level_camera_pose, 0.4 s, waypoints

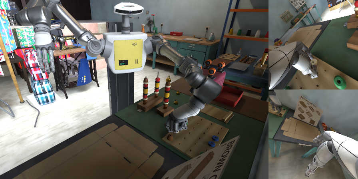R -375 227 695, 0 100 0, 34 0 -94, 104, tips 9 -10 133, 25 112 135, 7 113 135, -11 113 131. L 195 480 552, -1 100 -1, 96 1 29, 12, tips 16 -31 122, 18 -72 123, 7 -47 76, -11 -44 68. Base. Camera 1305, 1 44 90, 100 -1 0
R406557424500600500534500406104t500500500i500500500m500500500r500500500 L549620388499600499596501529012t500500500i500500500m500500500r500500500 B500500500

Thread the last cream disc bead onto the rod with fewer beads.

L544617383499600500596501529009t500497499i500503499
